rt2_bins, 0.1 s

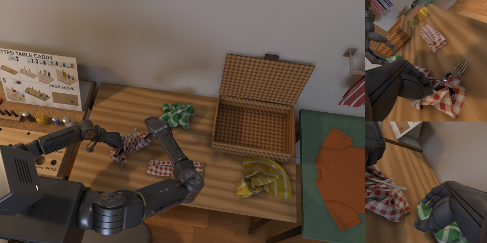R 538 -198 110, -1 1 -100, 82 58 0, 35, tips 12 15 105, 17 63 106, 0 63 106, -11 63 102, -23 65 91. L 445 -47 60, 0 0 -100, -18 98 0, 0, tips 12 -35 105, 18 -44 106, 5 -43 106, -10 -38 102, -23 -40 92. Base. Camera -51 -435 1420, 45 6 -89, 15 -99 1

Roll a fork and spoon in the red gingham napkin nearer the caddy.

0 128 128 128 128 128 128 143 128 128 128 128 128 128 128 128 128 128 128 128 128 128 128 128 132 129 128 128 128 255 128 128 128 128 128 128 128 128 128 128 128 128 128 128 128 128 128 128
